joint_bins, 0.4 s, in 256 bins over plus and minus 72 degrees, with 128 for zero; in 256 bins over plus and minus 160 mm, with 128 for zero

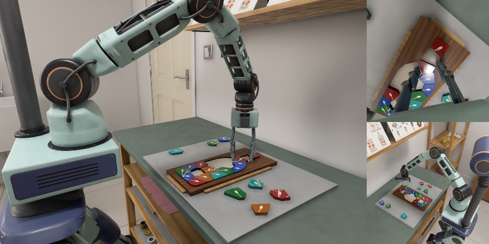R joints 21 55 30 89 -35 45 -25, 582 -1 47, 0 0 -100, 76 -65 0, 53. Torso joints 345. Base. Camera -7 -606 419, 46 84 -27, 87 -49 -3

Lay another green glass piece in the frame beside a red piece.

129 125 129 129 130 130 128 110 128 128 128 128
